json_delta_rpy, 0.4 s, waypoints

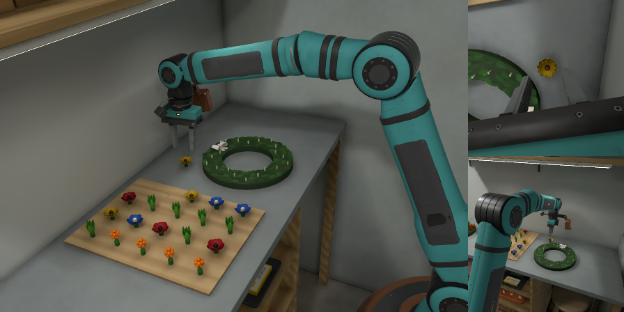R 847 116 78, -1 4 -100, 96 28 0, 46. Camera 35 915 692, 53 -68 -51, -80 -60 -4

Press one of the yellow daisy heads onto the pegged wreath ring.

{"arm": {"position": {"x": -0.2, "y": 1.1, "z": -3.7}, "rotation": {"roll": -2.5, "pitch": -0.7, "yaw": 0.6}}}
